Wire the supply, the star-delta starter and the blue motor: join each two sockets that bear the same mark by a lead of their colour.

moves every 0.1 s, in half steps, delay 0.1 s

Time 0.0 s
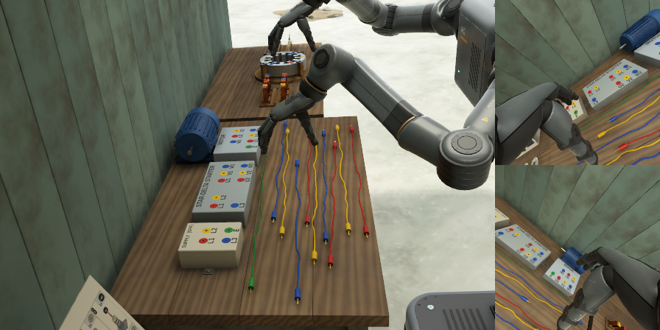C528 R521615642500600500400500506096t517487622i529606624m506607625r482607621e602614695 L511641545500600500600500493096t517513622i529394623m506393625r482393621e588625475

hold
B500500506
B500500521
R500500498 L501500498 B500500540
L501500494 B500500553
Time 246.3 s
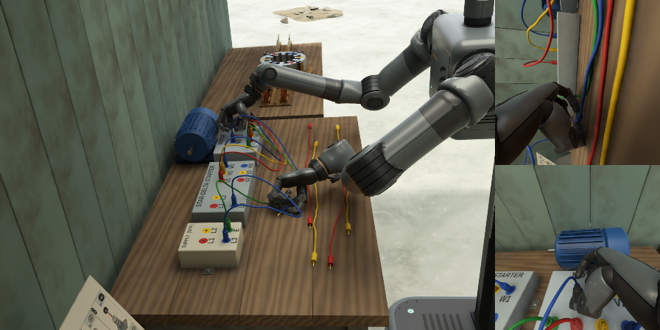C528 R469681651489576436406514532005t517532607i525561609m506544575r487540567e584662661 L503700561460564435591521464006t517470607i525438609m506456575r487460567e551640499

Li500505500
L502500500t500499500i500505500
Lt500498500i500503500
Lt500499499i500503498m500500499r500500499
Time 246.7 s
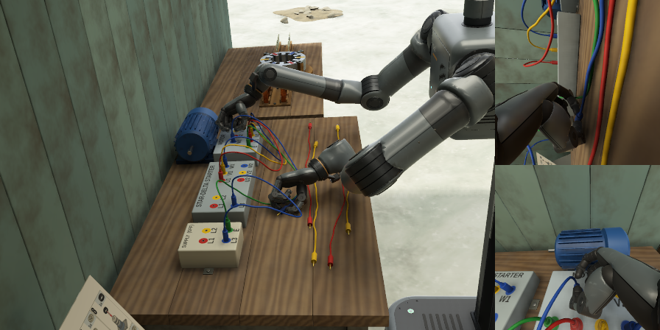C528 R469681651489576436406514532005t517532607i525561609m506544575r487540567e584662661 L503700561460564435591521464002t517468608i525442609m506456575r487460567e551640499

Lt501495498i500506497m500500497r500500497
Lt501492496i499509495
Lt501494498i500506497m500500497r500500497
Lt501494498i499507497m500500497r500500497
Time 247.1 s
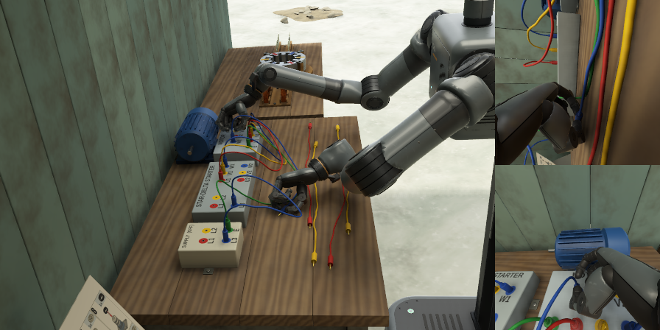C528 R468681651489577437406514532005t517532607i525561609m506544575r487540567e584662661 L503700561460564435591520464001t517467607i525443609m506456573r487460564e551640499

L500498498t502490496i499511494m500500497r500500497
L500490498502498500500t503482491i499517489m500500497r500500497
L498474500506498499500t504480490i499519487m500500497r500500497
L497450503514498497500t503484492i499516490m500500497
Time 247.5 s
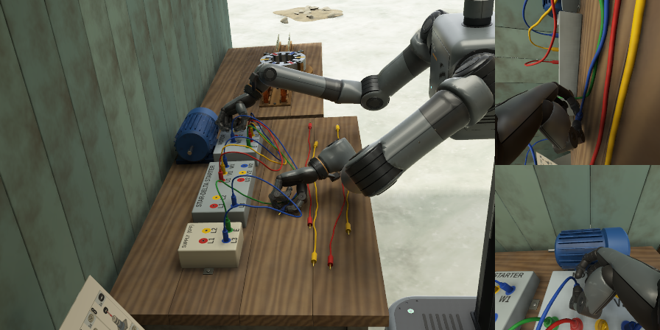C528 R468681651489576436406514532005t517532607i525561609m506544575r487540567e584662661 L503699561461566435591520465000t516466607i525444609m506456569r487459561e551640498

L495428505521496493500t503488495i499512493m500500497r500499497e498468472
L492404510529492491500m500500497e495458470
L488388517533492490500t504487494i499514491m500500497e496460474
L483378523535492490500t504485493i499515490m500499498r500499499e495462481
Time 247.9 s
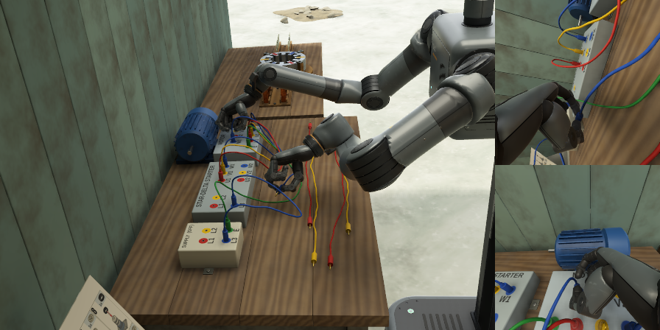C528 R468681651489576436406514532005t517532607i525561609m506544575r487540567e584661661 L501682563467578447594521472000t516466607i525444610m506456565r487459557e551634493

L478378530535492490500t503488494i499513491m500499498r500499499e490466494
L476384536534492488500t503489495i499512492r500499499e487470505
L473398543534492488500e484478518
L471418550537492489500e483486531
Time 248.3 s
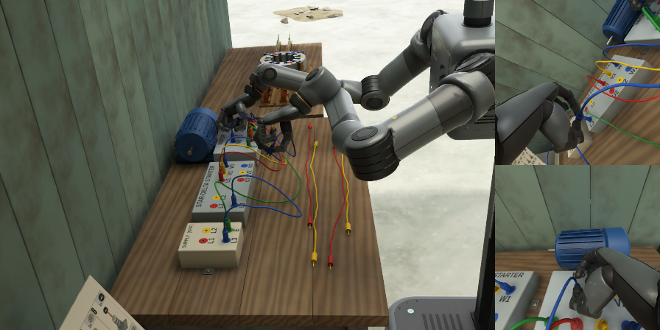C528 R468681651489577436406514532005t517532607i525561609m506544575r487540567e584662661 L497656570477592468597518483000t516466607i525444610m506455563r486457556e549626491

L468442555535492490500e485496532
L466464555535492490500e487504534
L466482557537492489500t504487494i499514491m500500501e490510535
L466494557537492491500t504484492i499516489
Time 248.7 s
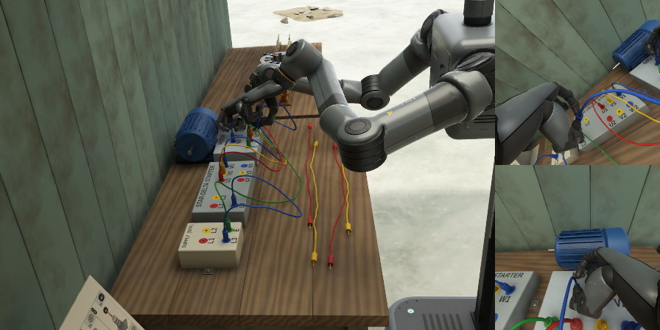C528 R469681651489577437406514532005t517532607i525561609m506544575r487540567e584661661 L490645583487599493599512493000t516466607i525444610m506455563r486457556e545624498

L466500555535492492500t505482490i499518487
L469502552535492490500t505480489i498520485
L473502550537492489500t506478487i498522483
L475502543537492491500t506476486i498523482
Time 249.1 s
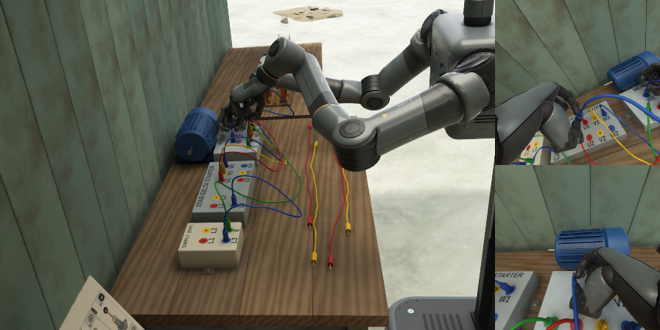C528 R468681651489577437406514532005t517532607i525561609m506544575r487540567e584661661 L484645597495598519600505502000t515466607i525444610m506455564r486457556e544628506

L478508536535492492500i498523481
L480520529535492490500t507477486
L485538522537492489500t507478487i498522482
L490560517535494490500t507477486i498523481e524550490
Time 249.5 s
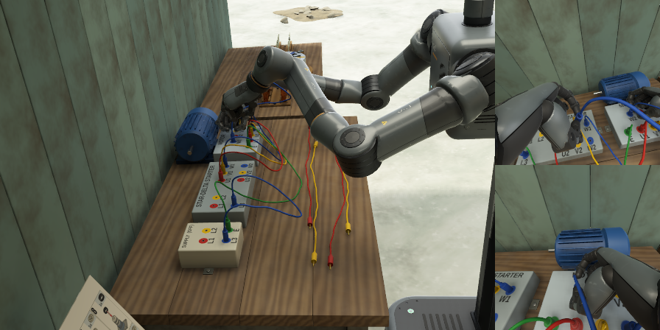C528 R469681651489577437406514532005t517532607i525561609m506544575r487540567e584661661 L479648605501589545600495508000t514465607i525444610m506455564r486457556e545634510

L494578510531494493500t507479488i498521483m500500499e528552487
L497592505525494494500t507480489i499520484
L500596502516496496500t507478487i498522482
L502584500508498498500t507480488i499521484
